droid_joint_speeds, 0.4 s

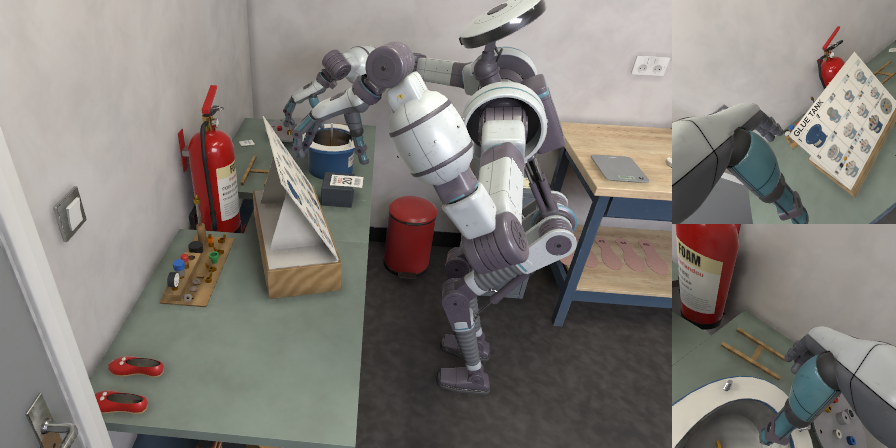R joints 104 46 -69 111 54 -80 52, 769 -132 190, 0 -1 -100, 99 15 0, 104, tips 24 -8 153, 28 125 155, 6 107 154. L joints 21 78 60 111 87 -105 11, 472 621 464, 1 0 -100, -100 0 -1, 119, tips 21 14 152, 30 -130 154, 6 -130 154. Torso joints 403. Base. Camera 214 1681 1006, 19 -81 -56, -97 -24 3

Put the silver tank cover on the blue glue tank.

[0.00, 0.00, 0.00, 0.00, 0.00, 0.00, 0.00, 0.00, -0.003, 0.000, 0.001, 0.002, 0.008, -0.001, 0.000, 0.020, -0.002, 0.00, 0.00, 0.00, 0.00, 0.00, 0.00, 0.00, 0.00, 0.000, 0.000, 0.000, 0.000, 0.000, 0.000, 0.000, 0.000, 0.000, 0.000, 0.000, 0.000, 0.000]
